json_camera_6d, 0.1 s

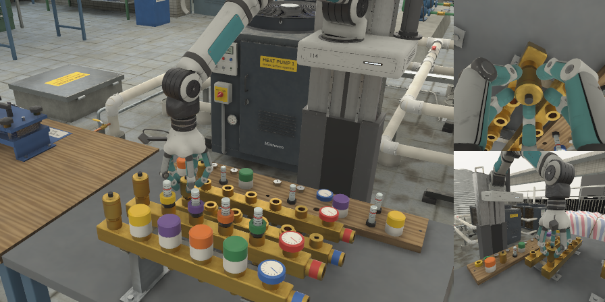R -100 76 1119, 0 89 45, 83 -26 50, 41, tips 0 -28 147, 27 -9 146, 17 23 146, -17 23 146, -28 -9 146. Base. Camera 712, 0 -89 -45
{"arm": {"position": [-0.100, 0.076, 1.119], "rotation": [-0.564, -0.373, 0.737, 0.826, -0.255, 0.503], "gripper": 0.041, "thumb": [0.000, -0.028, 0.147], "index": [0.027, -0.009, 0.146], "middle": [0.017, 0.023, 0.146], "ring": [-0.017, 0.023, 0.146], "little": [-0.028, -0.009, 0.146]}, "base": [0.000, 0.000, 0.000]}

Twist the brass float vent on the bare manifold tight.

{"arm": {"position": [-0.101, 0.076, 1.120], "rotation": [-0.570, -0.371, 0.734, 0.822, -0.255, 0.510], "gripper": 0.041, "thumb": [0.000, -0.028, 0.147], "index": [0.027, -0.009, 0.146], "middle": [0.017, 0.024, 0.146], "ring": [-0.017, 0.023, 0.147], "little": [-0.028, -0.009, 0.146]}, "base": [0.000, 0.000, 0.000]}
